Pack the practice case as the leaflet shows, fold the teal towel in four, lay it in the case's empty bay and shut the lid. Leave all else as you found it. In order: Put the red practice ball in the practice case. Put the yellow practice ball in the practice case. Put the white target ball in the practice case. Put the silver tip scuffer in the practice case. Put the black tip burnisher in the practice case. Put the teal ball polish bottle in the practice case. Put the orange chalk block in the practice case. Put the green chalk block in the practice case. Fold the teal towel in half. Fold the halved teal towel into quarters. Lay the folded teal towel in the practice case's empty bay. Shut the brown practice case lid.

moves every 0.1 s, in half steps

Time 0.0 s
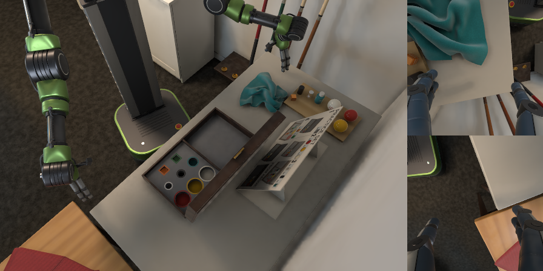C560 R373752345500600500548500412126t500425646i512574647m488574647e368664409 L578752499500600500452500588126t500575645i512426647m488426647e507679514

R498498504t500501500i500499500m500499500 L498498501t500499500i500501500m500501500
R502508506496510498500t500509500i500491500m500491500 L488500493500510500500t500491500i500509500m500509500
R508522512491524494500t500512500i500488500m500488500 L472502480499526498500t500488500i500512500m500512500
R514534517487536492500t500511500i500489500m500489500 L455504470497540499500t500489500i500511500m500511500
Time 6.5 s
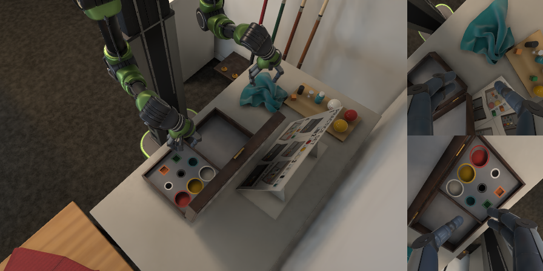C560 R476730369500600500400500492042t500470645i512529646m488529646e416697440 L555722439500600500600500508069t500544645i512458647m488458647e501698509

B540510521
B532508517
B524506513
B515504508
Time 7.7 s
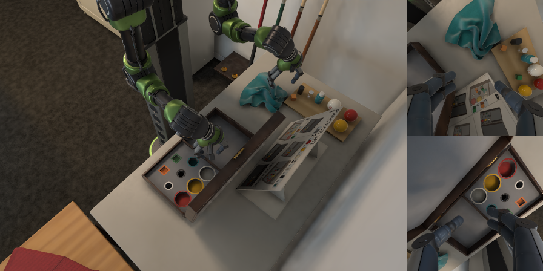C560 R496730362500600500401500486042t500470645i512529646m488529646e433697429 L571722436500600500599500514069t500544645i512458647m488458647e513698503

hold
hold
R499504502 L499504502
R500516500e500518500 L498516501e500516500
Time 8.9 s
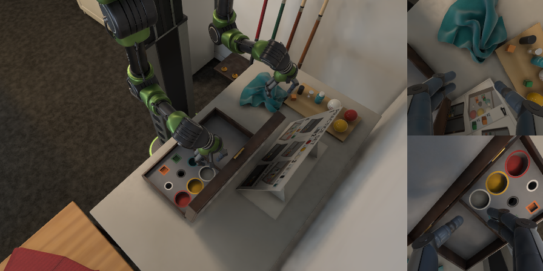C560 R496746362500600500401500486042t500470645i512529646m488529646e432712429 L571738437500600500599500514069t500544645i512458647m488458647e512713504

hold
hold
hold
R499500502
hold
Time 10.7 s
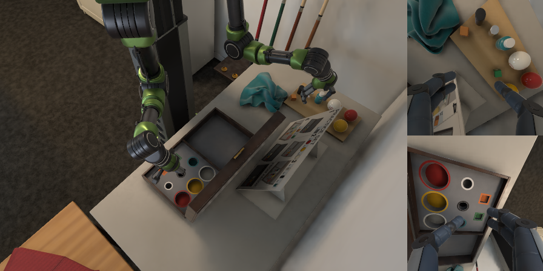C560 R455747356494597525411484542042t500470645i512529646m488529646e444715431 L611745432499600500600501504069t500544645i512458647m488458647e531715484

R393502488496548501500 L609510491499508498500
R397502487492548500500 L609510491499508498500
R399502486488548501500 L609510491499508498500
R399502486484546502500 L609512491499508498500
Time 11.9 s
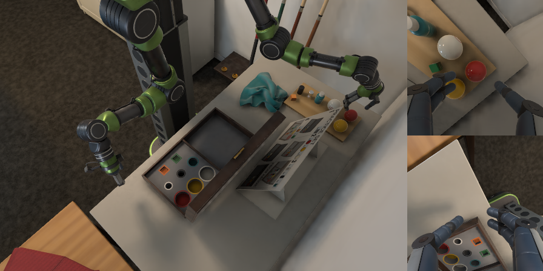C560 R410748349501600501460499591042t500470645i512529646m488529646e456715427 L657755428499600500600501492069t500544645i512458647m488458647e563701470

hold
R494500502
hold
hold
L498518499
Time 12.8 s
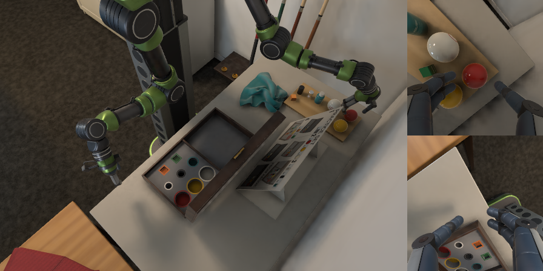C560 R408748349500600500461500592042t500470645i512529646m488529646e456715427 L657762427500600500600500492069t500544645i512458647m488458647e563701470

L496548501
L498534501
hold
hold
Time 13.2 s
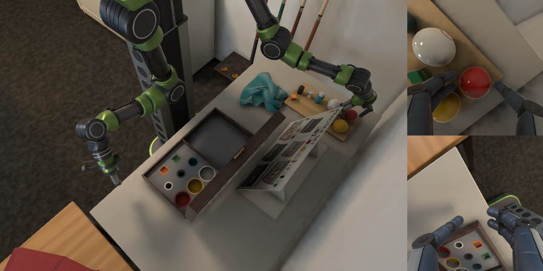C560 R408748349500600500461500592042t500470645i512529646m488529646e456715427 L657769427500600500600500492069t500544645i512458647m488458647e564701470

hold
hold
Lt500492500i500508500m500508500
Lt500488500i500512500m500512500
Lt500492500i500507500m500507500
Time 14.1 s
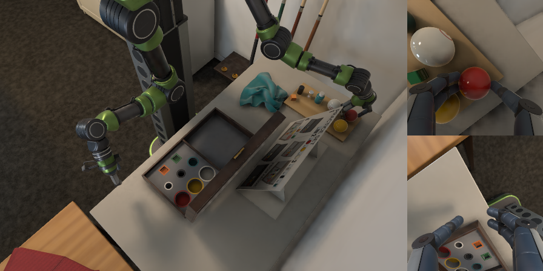C560 R408748349500600500461500592042t500470645i512529646m488529646e456715427 L657769427500600500600500492051t500534645i512466646m488466646e564701470

Lt500487497i500511498m500511498
Lt500487498
Li500511498
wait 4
L498476501
L498436501
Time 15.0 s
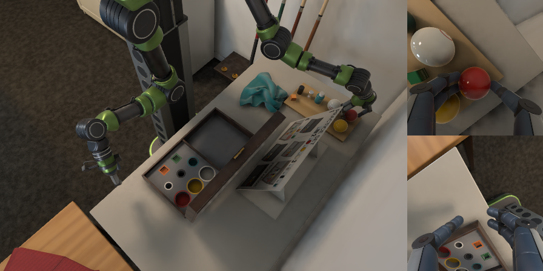C560 R408748349500600500461500592042t500470645i512529646m488529646e456715427 L657769427500600500600500492050t500534645i512466646m488467646e564701470

L488394501
L468364503500504500500
L429376505500510500500
L383412505500518500500
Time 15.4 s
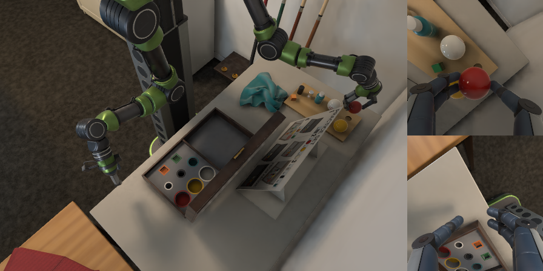C560 R408748349500600500461500592042t500470645i512529646m488529646e456715427 L653751428501600500600499490050t500534645i512466646m488467646e560704471

L346456507501524502500
L325482506501528502500
L320494508501530502500
L318498508501530502500
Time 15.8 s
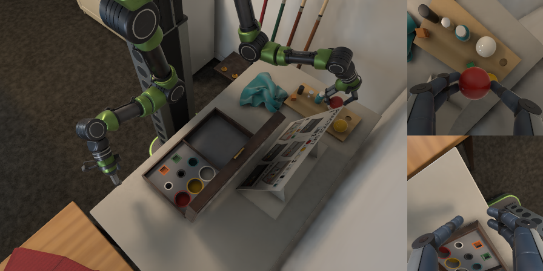C560 R408748349500600500461500592042t500470645i512529646m488529646e456715427 L628745428501600500597499476050t500534645i512466646m488467646e541712479

L318500508501530502500
L318500508501528502500
L318500508501528502500
L318500508501528502500
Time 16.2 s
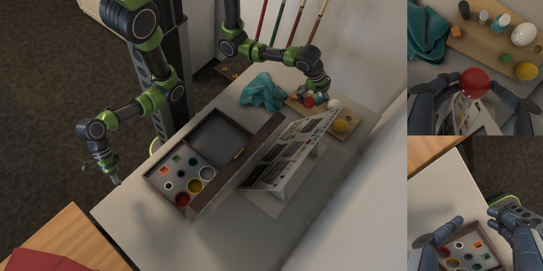C560 R408748349500600500461500592042t500470645i512529646m488529646e456715427 L599745429501600500592499461050t500534645i512466646m488467646e521717491

L319500504501530502500
L319500498501530502500
L320500487501532502500
L323500474501532502500
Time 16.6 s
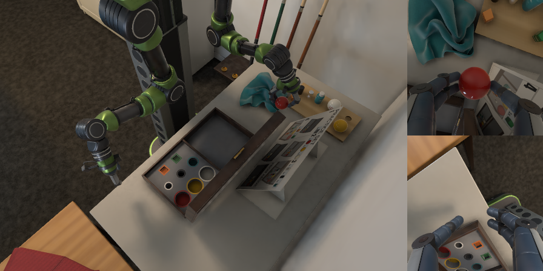C560 R408748349500600500461500592042t500470645i512529646m488529646e456715427 L570745429501600500585499447050t500534645i512466646m488467646e510716507

L328500456501532502500
L334502438499532502500
L341502419499532502500
L349502402499532504500
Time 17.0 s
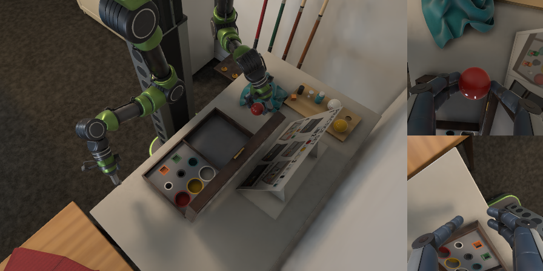C560 R408748349500600500461500592042t500470645i512529646m488529646e456715427 L544745420502600500574499433050t500534645i512466646m488467646e514715513

L359500387501530504500
L368500374501530502500
L375500368501530502500
L378498363499530502500
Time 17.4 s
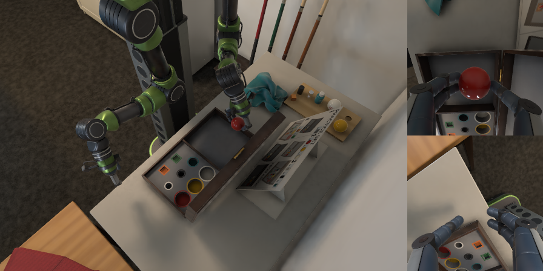C560 R408748349500600500461500592042t500470645i512529646m488529646e456715427 L523746401501600500562500422050t500534645i512466646m488467646e518717496

L380498363499530502500
L382498362499530502500
L382498364499528502500
L382498362498528501500
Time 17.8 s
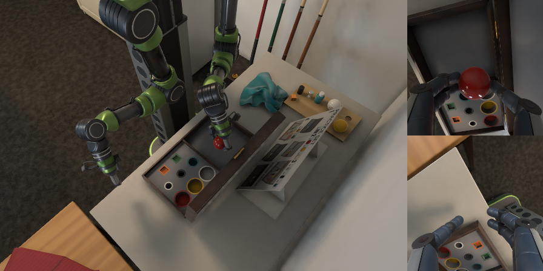C560 R408748349500600500461500592042t500470645i512529646m488529646e456715427 L504746379501600501548500413050t500534645i512466646m488467646e513715475

L382498362498528501500
L382498362498530501500
L382496364499530502500
L382496364499530502500
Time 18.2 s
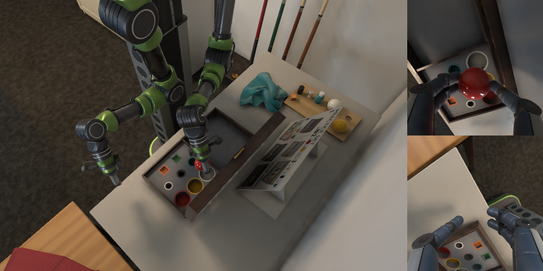C560 R408748349500600500461500592042t500470645i512529646m488529646e456715427 L486746357501600501534501406050t500534645i512466646m488467646e505707454

L391510372498528501500
L401536388498526501500
L425564417498520501500
L451582449
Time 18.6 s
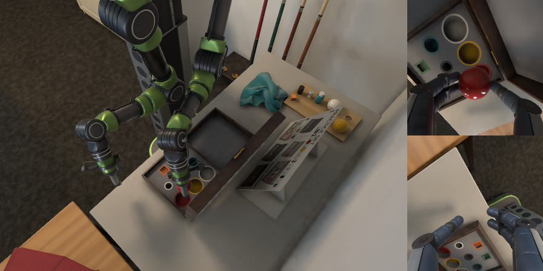C560 R408748349500600501461500592042t500470645i512529646m488529646e456715427 L470751337501600501520501402050t500534645i512466646m488467646e496693435

L475576478
L490550494
hold
hold
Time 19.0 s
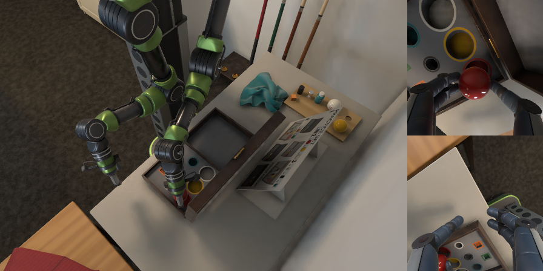C560 R408748349500600500461500592042t500470645i512529646m488529646e456715427 L467761334501600501518501402050t500534645i512466646m488467646e493688431

hold
hold
L504504499
L507508496
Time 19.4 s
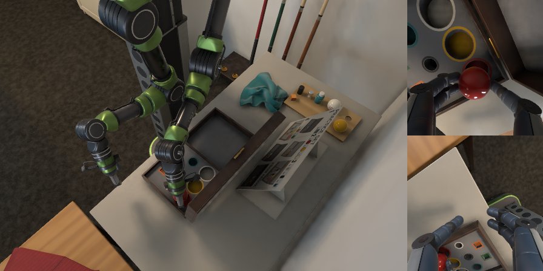C560 R408748349500600501461500592042t500470645i512529646m488529646e456715427 L467761334501600500518500402050t500534645i512466646m488467646e493688431

L507512496
L505514496
L504520499
L502524501
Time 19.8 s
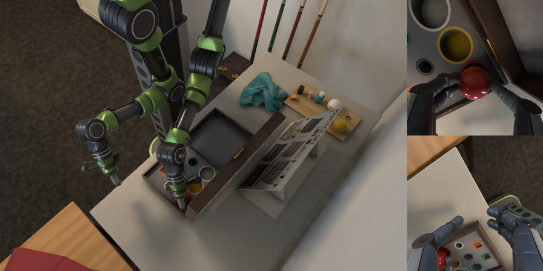C560 R408748349500600500461500592042t500470645i512529646m488529646e456715427 L468764333501600500518500402050t500534645i512466646m488467646e493686429

L501528502
L499530502
L499522502
hold
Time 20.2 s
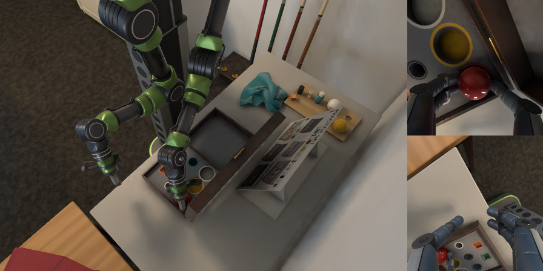C560 R408748349500600500461500592042t500470645i512529646m488529646e456715427 L468769333501600500518500402050t500534645i512466646m488467646e492682426

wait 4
L501500504
Lt500494499i500506499m500505499
R499498502 Lt500501500i500500501m500501500
Lt500501500i500498500m500498500
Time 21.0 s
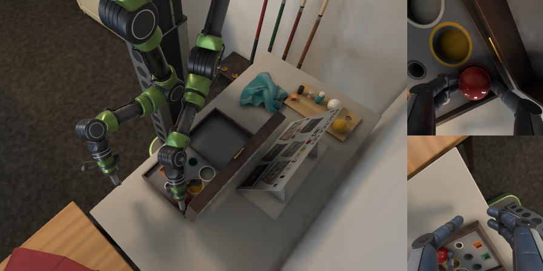C560 R408748349500600500461500592042t500470645i512529646m488529646e456715427 L468769333500600500518500402051t500535645i512466646m488467646e492682426

R497498503498502501500 Lt500502500i500497500m500497500
L501484504t500503500i500496500m500496500
R497498505 L501452504t500508500i500492500m500492500
R497498505 L508418512498498501500
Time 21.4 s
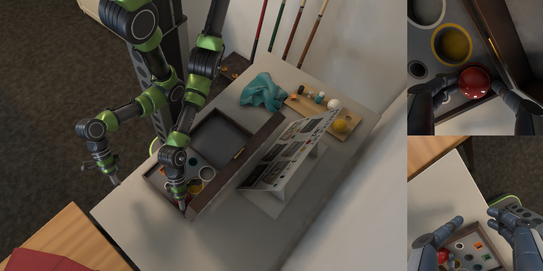C560 R407748349500600500462500593042t500470645i512529646m488529646e457715427 L468767333501600500518500402060t500539645i512462647m488462646e493684427

R497498505500502500500 L519394532498496501500
R497498505 L540406564500492500500i500498500
R497498505 L561434593500488500500
R497498505 L577468614502484499500
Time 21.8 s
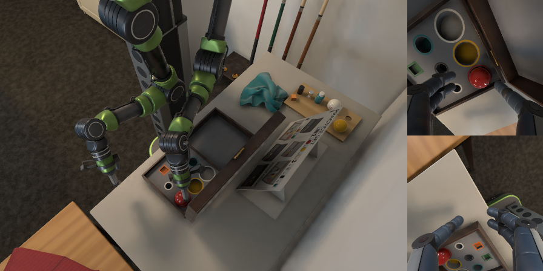C560 R407748349500600500463500593042t500470645i512529646m488529646e457715427 L473753340500600499522499402069t500544645i512457646m488458646e498696439

R497498505 L584488624502482499500
R497498505500502500500 L589496627502480499500
R495500504 L589498627502480499500
L587498628502480499500
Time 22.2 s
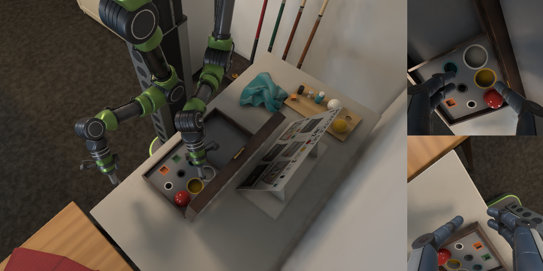C560 R407748350500600500463500593042t500470645i512529646m488529646e457715427 L486751360500600499532499405069t500544645i512457646m488458646e506709458

R495500504 L587498628502480499500
L587500630502480499500
R497498505500502500500 L589500629502480499500
R497498505 L589500629502480499500
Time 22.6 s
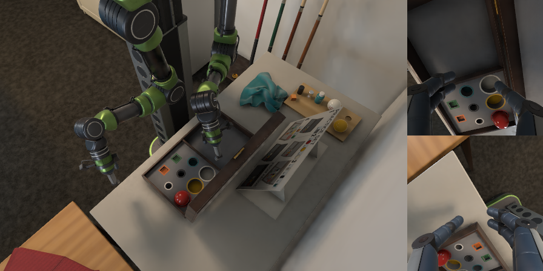C560 R406748350500600500464500593042t500470645i512529646m488529646e457715427 L500751380500600499542500409069t500544645i512457646m488458646e513715478

L589498627502480499500
R497498503 L587500628502480499500
R497498503 L587500628502480499500
R497498503500502500500 L587500628500480500500
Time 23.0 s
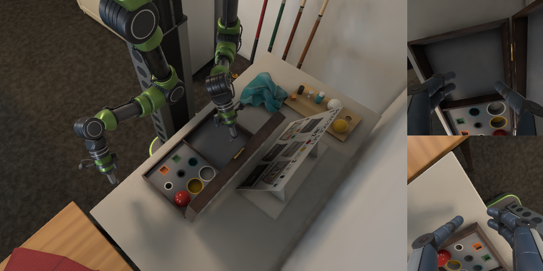C560 R405748350500600500464500593042t500470645i512529646m488529646e457715427 L514751400499600500551500414069t500544645i512457646m488458646e518717498

R497498503 L586498626499482498500
R497498503 L588498625499480498500
R497498503 L591498620501480498500
R497500503500502500500 L599500614502480499500
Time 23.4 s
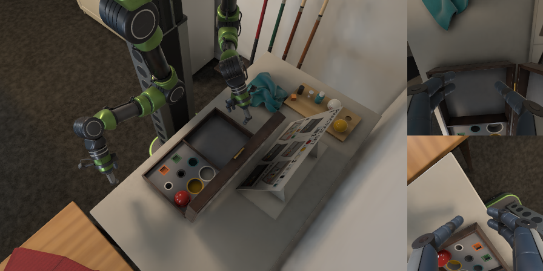C560 R405748351500600500465500594042t500470645i512529646m488529646e457715426 L529751420499600499560500420069t500544645i512457646m488458646e517714518

R497500503 L608500601502478499500
R495500504 L621500585502478499500
L631500568499476498500
R496500501500502500500 L639500547499476498500
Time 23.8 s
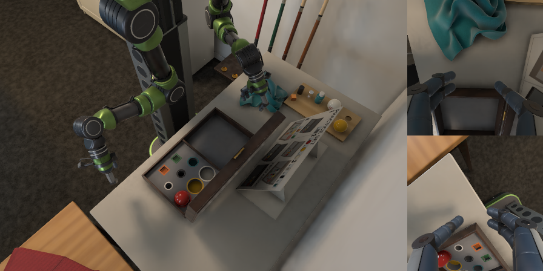C560 R404748351500600500466500594042t500470645i512529646m488529646e457715426 L547751434499600500570501428069t500544645i512457646m488458646e506710526

R496500501 L646500526499476498500
L651500505501478498500
R497500503 L653500483501480498500
L651500469501480498500
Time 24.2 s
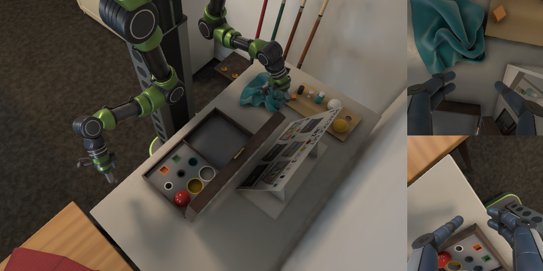C560 R404748351500600500467500594042t500470645i512529646m488529646e457715426 L570751437499600499578501438069t500544645i512457646m488458646e503714512

R497500503500502500500 L649498459501480498500
L648498456501480498500
R497498503 L645498452499480498500
R497498503 L645498452499482498500
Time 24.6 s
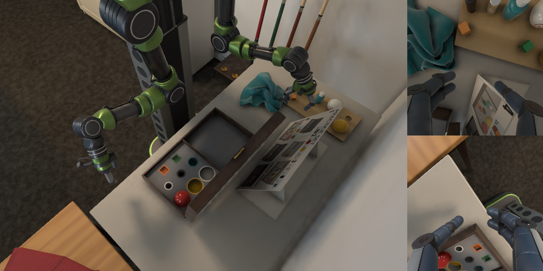C560 R403748351500600500468500595042t500470645i512529646m488529646e457715426 L594751430499600500585501447069t500544645i512457646m488458646e517717495

R495498504498502501500 L643498453499482498500
L643496453499482498500
L643496453499480498500
R497500503 L643496453499480498500
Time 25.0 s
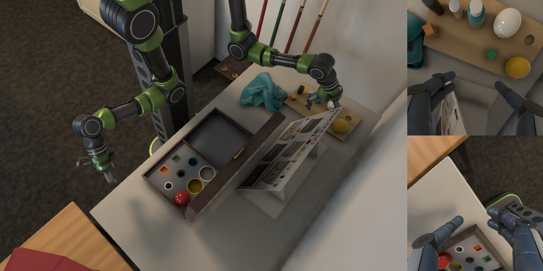C560 R403748352500600500468500595042t500470645i512529646m488529646e457715426 L617751422499600500590501456069t500544645i512457646m488457646e535714481

R495500504500502500500 L641498453499480498500
L624508460499484498500
R495500504 L593526468499488498500
L559534482499492498500
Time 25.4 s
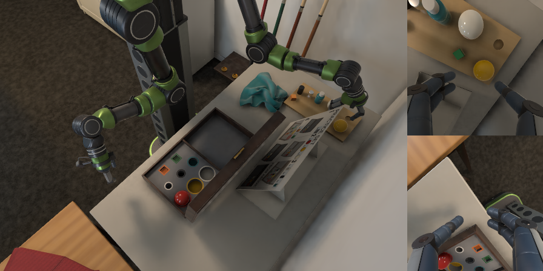C560 R403748352500600500469500595042t500470645i512529646m488529646e457715426 L638753415499600500593501465069t500544645i512457646m488457646e552707471

hold
hold
L500502500
hold
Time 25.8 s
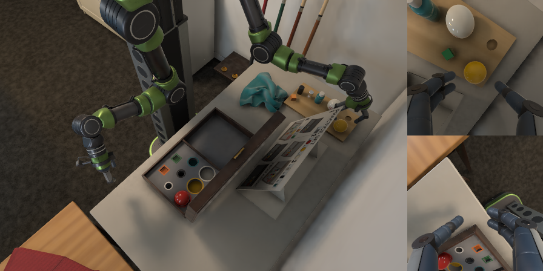C560 R402748352500600500469500595042t500470645i512529646m488529646e457715426 L642756414499600500594501466069t500544645i512457646m488457646e554705469

hold
hold
hold
L498516501
L498534501
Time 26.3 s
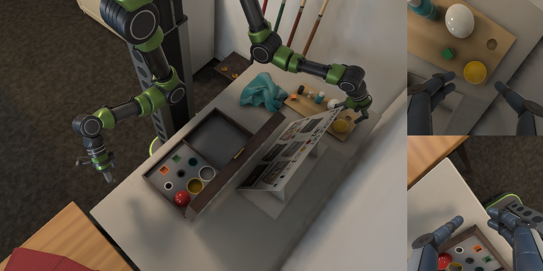C560 R402748352500600500469500595042t500470645i512529646m488529646e457715426 L642757414500600500594500466069t500544645i512457646m488457646e554705469

L498550501
L498554501
L498552501
L499546502
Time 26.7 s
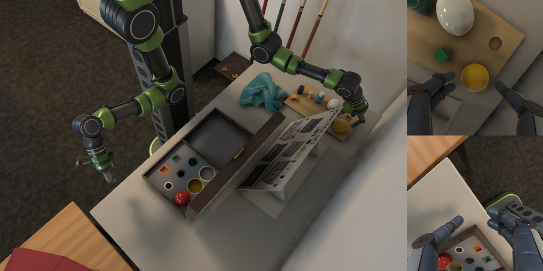C560 R402748352500600500469500595042t500470645i512529646m488529646e457715426 L642765414499600500594501466069t500544645i512457646m488457646e554705469

L499532502
hold
hold
hold
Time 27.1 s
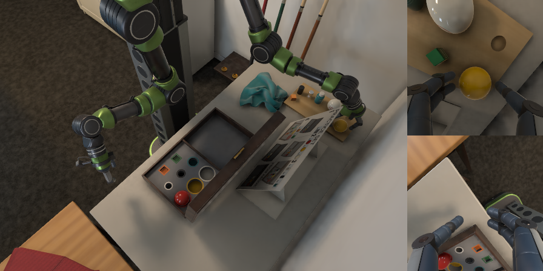C560 R402748352500600500469500595042t500470645i512529646m488529646e457715426 L642769414500600500594500466069t500544645i512457646m488457646e555705469

hold
Lt500491500i500509500m500509500
Lt500488500i500512500m500512500
Lt500489500i500512500m500512500
Lt500497500i500502500m500502500
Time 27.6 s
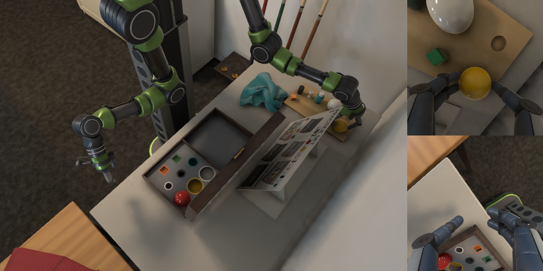C560 R402748352500600500469500595042t500470645i512529646m488529646e457715426 L642769414500600500594500466052t500535645i512466647m488467646e555705469

Lt500493498i500503499m500503499
Lt500488497i500507498m500506498
Li500508499m500508499
Lt500487498i500511498m500510499
hold
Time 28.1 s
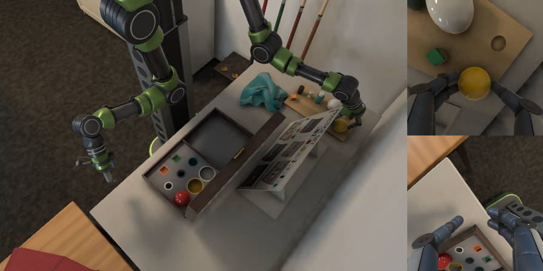C560 R402748352500600500469500595042t500470645i512529646m488529646e457715426 L642769414500600500594500466050t500534645i512466646m488467646e555705469

hold
Lm500510498
hold
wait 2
L498478501
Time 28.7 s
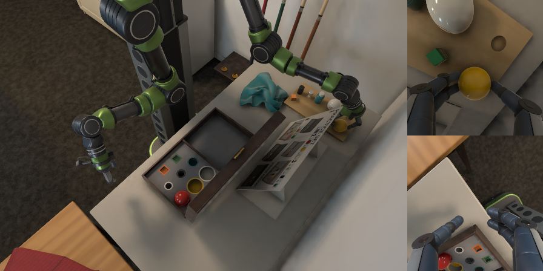C560 R402748352500600500469500595042t500470645i512529646m488529646e457715426 L642769414500600500594500466050t500534645i512466646m488467646e555705469

L498444501
L496404501501500498500
L492374502503500497500
L485358504507498496500
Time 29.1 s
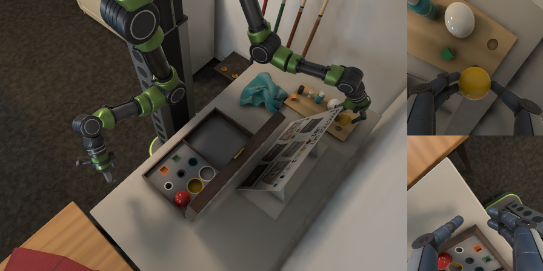C560 R402748352500600500469500595042t500470645i512529646m488529646e457715426 L641755414501600501594499466050t500534645i512466646m488467646e554706469

L479350506511498493500
L469350508512496492500
L460350507514494490500
L450354505513490488500
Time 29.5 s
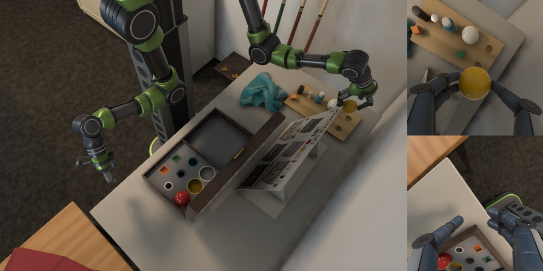C560 R402748352500600500469500595042t500470645i512529646m488529646e457715426 L637731415506600507595497468050t500534645i512466646m488467646e553706467

L440356502513486486500
L429364497511484487500
L418370489505484486500
L405382480498486486500
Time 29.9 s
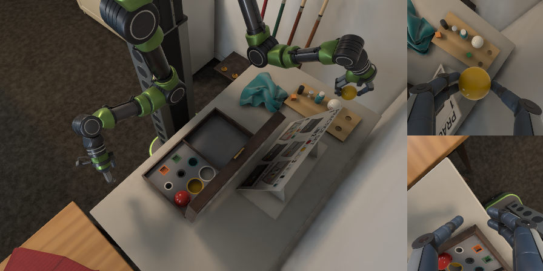C560 R402748352500600500469500595042t500470645i512529646m488529646e457715426 L626710414513598512596490476050t500534645i512466646m488467646e551705463

L393394473492490488500
L384408463487498489500
L378424455481506493500
L371440446478516496500
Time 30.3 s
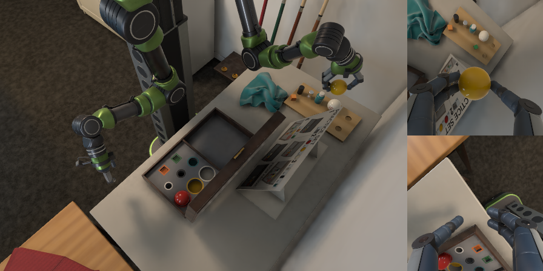C560 R402748352500600500469500595042t500470645i512529646m488529646e457715426 L608696408520598505596482478050t500534645i512466646m488467646e545705458

L368452441479524499500
L389466450484524500500
L429480468
L465492485494508502500
